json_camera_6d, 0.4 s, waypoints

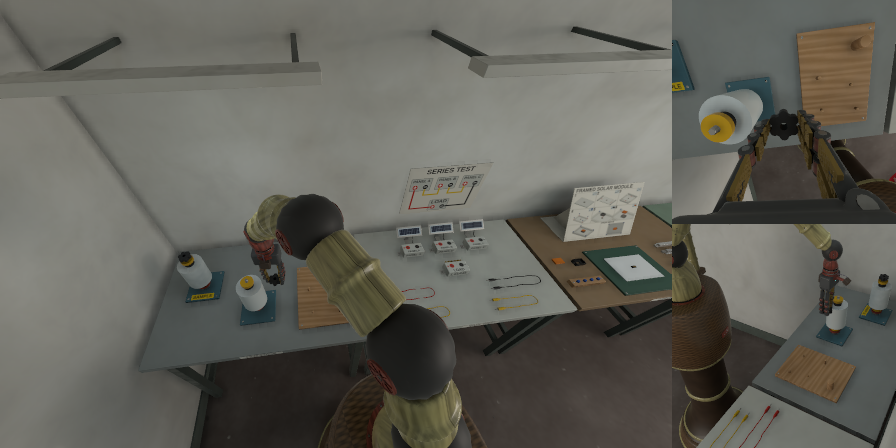R -238 208 987, 1 69 73, 100 -4 3, 44. Camera 1103, 0 -69 -73
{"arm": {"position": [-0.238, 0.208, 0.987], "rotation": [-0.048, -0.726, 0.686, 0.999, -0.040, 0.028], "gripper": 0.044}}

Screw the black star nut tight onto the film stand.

{"arm": {"position": [-0.309, 0.185, 0.956], "rotation": [-0.351, -0.679, 0.644, 0.936, -0.254, 0.243], "gripper": 0.034}}
